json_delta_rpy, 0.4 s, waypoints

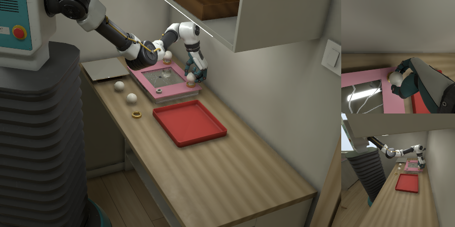R 438 -545 90, 2 38 -93, -7 -92 -38, 36, tips 16 23 123, 24 74 125, 6 74 124, -9 40 62, -21 39 57. Base. Camera -1295 -674 1033, 83 10 -55, 16 -99 6

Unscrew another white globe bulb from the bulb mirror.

{"arm": {"position": {"x": 0.2, "y": -0.1, "z": 0.9}, "rotation": {"roll": 0.1, "pitch": -0.2, "yaw": 55.5}, "grip": 0.22, "thumb": {"thumb_x": 1.1, "thumb_y": 21.8, "thumb_z": -6.0}, "index": {"index_x": -1.2, "index_y": -14.8, "index_z": -2.8}, "middle": {"middle_x": 0.0, "middle_y": -12.9, "middle_z": -3.4}, "ring": {"ring_x": -0.5, "ring_y": 0.0, "ring_z": -4.0}, "little": {"little_x": 0.8, "little_y": 1.1, "little_z": -3.7}}, "base": {"forward": 0.1, "left": 0.0, "turn_left": 0.0}}
